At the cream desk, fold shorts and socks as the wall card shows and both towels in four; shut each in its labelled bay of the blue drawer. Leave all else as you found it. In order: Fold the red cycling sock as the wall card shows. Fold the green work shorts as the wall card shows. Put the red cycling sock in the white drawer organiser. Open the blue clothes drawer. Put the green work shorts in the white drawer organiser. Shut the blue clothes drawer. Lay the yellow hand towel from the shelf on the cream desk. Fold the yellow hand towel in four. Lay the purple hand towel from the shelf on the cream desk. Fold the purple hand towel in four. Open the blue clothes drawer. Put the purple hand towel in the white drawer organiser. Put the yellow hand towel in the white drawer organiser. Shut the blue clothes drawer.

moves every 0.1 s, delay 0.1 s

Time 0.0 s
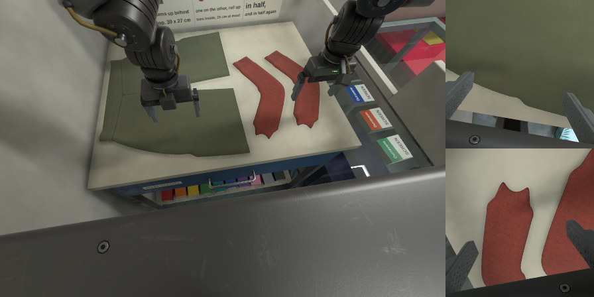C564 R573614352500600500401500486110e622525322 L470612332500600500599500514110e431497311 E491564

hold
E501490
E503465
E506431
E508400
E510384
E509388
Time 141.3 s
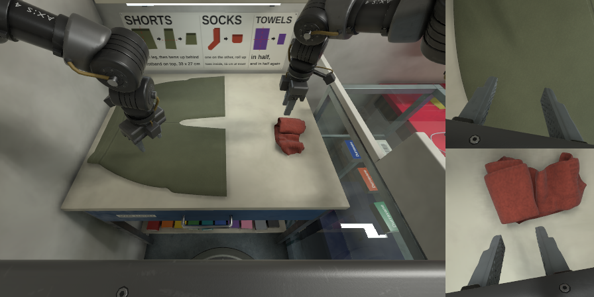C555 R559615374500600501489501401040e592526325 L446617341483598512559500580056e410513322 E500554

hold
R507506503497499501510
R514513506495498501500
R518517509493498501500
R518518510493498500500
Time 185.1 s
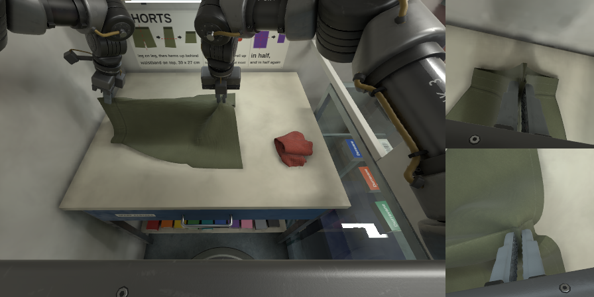C555 R504603376500598521600500498008e552523326 L408603377458591501502500600006e415519325 E500554

R512473487497500500500e511472492 L512474488e505475491
R511473485497500500500e511473492 L511474487e505475490
R511473485497500500500e512474491 L511475486e506475490
R511474485497500500500e511473490 L512475486499500500500e509474489
R512474485 L512474486e510474489
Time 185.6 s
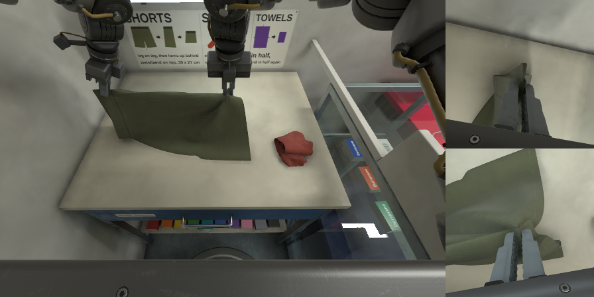C555 R509592370500599517600500498008e558510322 L412592371458591501502500600006e417506320 E500554

R513474483497500500500 L512473485498500500500e511475488
R513473483e512477488 L512474484e512475487
R512473483497500499500e510474485 L513474483498500500500e512476487
R512474483497500499500e511475486 L512474483498500500500e510478487
R512475482497500500500e513480488 L511475482498500500500e512477485
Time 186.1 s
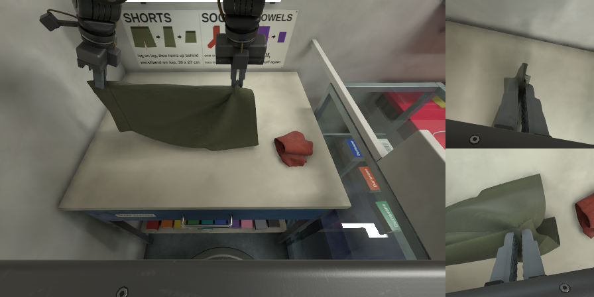C555 R515579361500599513600500497008e564498316 L418579363458591498502503600006e422494313 E500554

R512476481497500500500e514482488 L511476482e512477484
R512477480497500500500e513479484 L512477480498500500500
R512478478497500500500e512477482 L511477478
R510480476497500500500 L510480476498500500500e508480482
R509482473497500500500 L509483474498499501500e509479480
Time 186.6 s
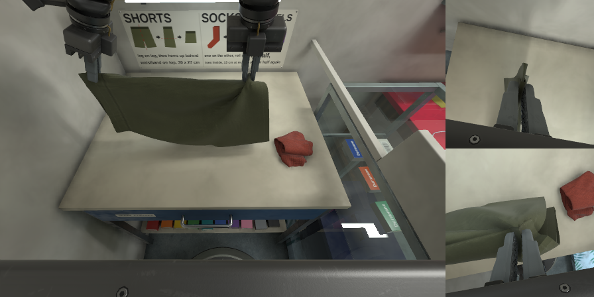C555 R520568351500600508600500497008e571488309 L424568353458591496503505600006e425483305 E500554

R508486471497500500500 L508486471497499501500e504482481
R508490468496500500500 L507489469497500500500e496486483
R506493467496500500500 L505493468497500500500
R504496466495500499500 L503497466497500500500
R503499465495500499500 L502499465497500500500
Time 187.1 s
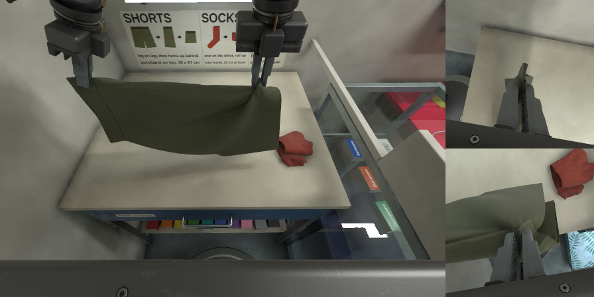C555 R523563334500600502600500497008e579484304 L427563336457590492502510599006e424476296 E500554

R502501466495500500500 L503500466497500500500
R502501466496500500500 L503501466496499500500
R502501465496500500500 L502501465496499500500
R503501465496500500500 L502501466496500500500
R502500468495500500500e510499496 L502501468497500500500
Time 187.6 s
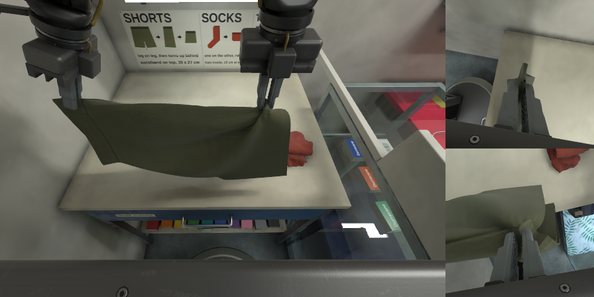C555 R524564318500600496600500497008e585484303 L428564321457589487502515599006e417473290 E500554

R502500479e506498497 L501500479
L501500491
hold
L500500501
hold
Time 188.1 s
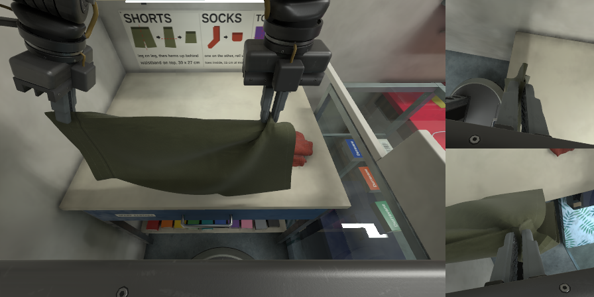C555 R524564313500600493600500498008e586484302 L428564315457589485502517599006e416472288 E500554

R500499499
hold
hold
hold
L500500500
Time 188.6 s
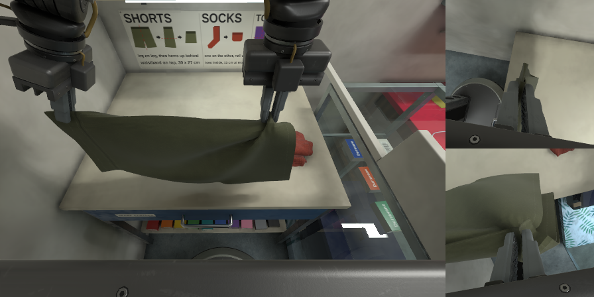C555 R524564313500600493600500498008e586484302 L428564315457589485502517599006e416472288 E500554

hold
hold
hold
hold
hold
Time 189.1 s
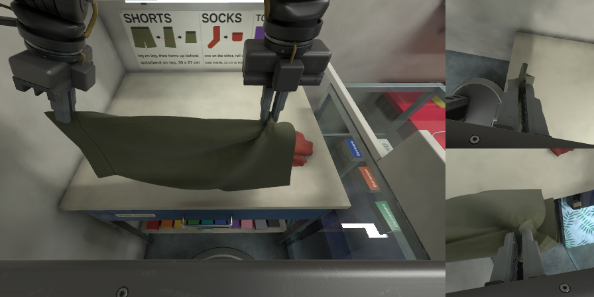C555 R524564313500600493600500498008e586484302 L428564315457589485502517599006e416472288 E500554

hold
hold
hold
hold
hold
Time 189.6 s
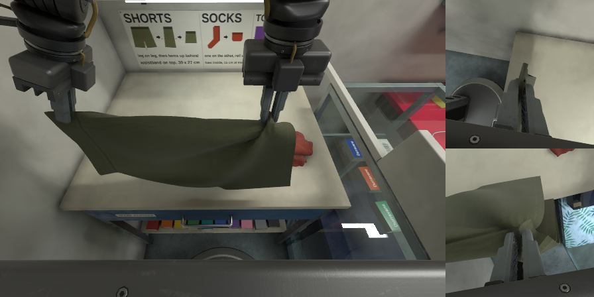C555 R524564313500600493600500498008e586484302 L428564315457589485502517599006e416472288 E500554

hold
hold
hold
hold
hold
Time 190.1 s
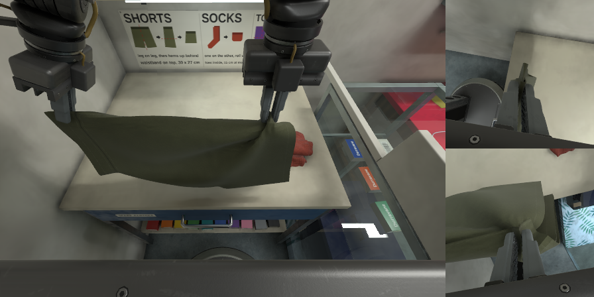C555 R524564313500600493600500498008e586484302 L428564315457589485502517599006e416472288 E500554

hold
hold
hold
hold
hold
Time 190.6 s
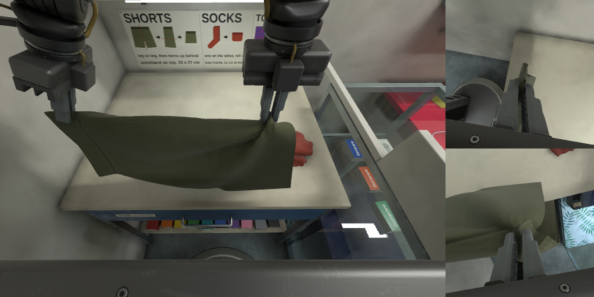C555 R524564313500600493600500498008e586484302 L428564315457589485502517599006e416472288 E500554

hold
hold
hold
hold
hold
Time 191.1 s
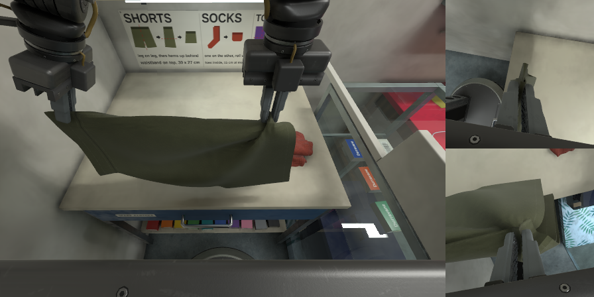C555 R524564313500600493600500498008e586484302 L428564315457589485502517599006e416472288 E500554

hold
hold
hold
hold
hold
